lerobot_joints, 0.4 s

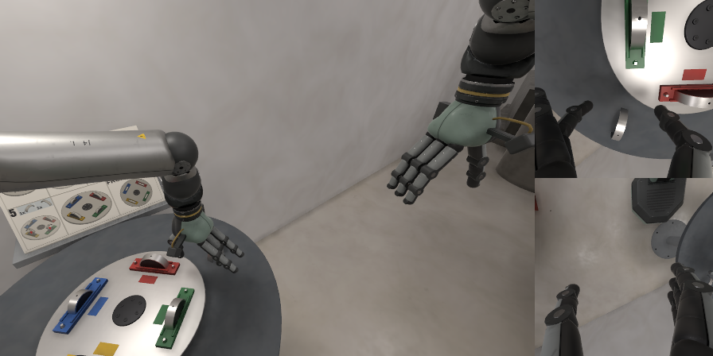R joints -7 144 20 105 -79 53 34, 432 -382 341, -1 0 -100, 0 100 0, 126, tips 0 -75 145, 23 74 147, 0 74 147, -23 74 147. L joints 113 17 -116 90 -71 22 49, 561 84 86, -1 0 -100, 39 92 0, 89, tips 0 54 145, 23 -103 129, 0 -53 147, -23 -103 129. Torso joints 686. Base. Camera 143 -17 583, 82 -15 -55, -18 -98 0
{"right_j1.pos": -6.6, "right_j2.pos": 144.2, "right_j3.pos": 19.7, "right_j4.pos": 105.3, "right_j5.pos": -78.6, "right_j6.pos": 53.3, "right_j7.pos": 34.1, "right_grip.pos": 100, "right_thumb_x.pos": 0.0, "right_thumb_y.pos": -75.3, "right_thumb_z.pos": 145.1, "right_index_x.pos": 23.0, "right_index_y.pos": 73.6, "right_index_z.pos": 146.7, "right_middle_x.pos": 0.0, "right_middle_y.pos": 73.6, "right_middle_z.pos": 146.7, "right_ring_x.pos": -23.0, "right_ring_y.pos": 73.6, "right_ring_z.pos": 146.7, "left_j1.pos": 112.5, "left_j2.pos": 16.7, "left_j3.pos": -116.0, "left_j4.pos": 90.2, "left_j5.pos": -70.8, "left_j6.pos": 21.7, "left_j7.pos": 49.1, "left_grip.pos": 71, "left_thumb_x.pos": 0.0, "left_thumb_y.pos": 54.1, "left_thumb_z.pos": 144.9, "left_index_x.pos": 23.0, "left_index_y.pos": -102.9, "left_index_z.pos": 129.0, "left_middle_x.pos": 0.0, "left_middle_y.pos": -52.6, "left_middle_z.pos": 146.6, "left_ring_x.pos": -23.0, "left_ring_y.pos": -102.7, "left_ring_z.pos": 129.1, "t1.pos": 685.6, "forward.pos": 0.0, "left.pos": 0.0, "turn_left.pos": 0.0}

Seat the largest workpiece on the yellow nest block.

{"right_j1.pos": -6.6, "right_j2.pos": 144.2, "right_j3.pos": 19.7, "right_j4.pos": 105.3, "right_j5.pos": -78.6, "right_j6.pos": 53.4, "right_j7.pos": 34.1, "right_grip.pos": 100, "right_thumb_x.pos": 0.0, "right_thumb_y.pos": -75.3, "right_thumb_z.pos": 145.1, "right_index_x.pos": 23.0, "right_index_y.pos": 73.6, "right_index_z.pos": 146.8, "right_middle_x.pos": 0.0, "right_middle_y.pos": 73.6, "right_middle_z.pos": 146.8, "right_ring_x.pos": -23.0, "right_ring_y.pos": 73.6, "right_ring_z.pos": 146.8, "left_j1.pos": 109.7, "left_j2.pos": 8.6, "left_j3.pos": -117.3, "left_j4.pos": 74.4, "left_j5.pos": -71.5, "left_j6.pos": 24.9, "left_j7.pos": 80.4, "left_grip.pos": 71, "left_thumb_x.pos": 0.0, "left_thumb_y.pos": 54.5, "left_thumb_z.pos": 144.8, "left_index_x.pos": 23.0, "left_index_y.pos": -102.7, "left_index_z.pos": 129.4, "left_middle_x.pos": 0.0, "left_middle_y.pos": -53.0, "left_middle_z.pos": 146.6, "left_ring_x.pos": -23.0, "left_ring_y.pos": -102.7, "left_ring_z.pos": 129.4, "t1.pos": 685.7, "forward.pos": 0.0, "left.pos": 0.3, "turn_left.pos": 0.0}
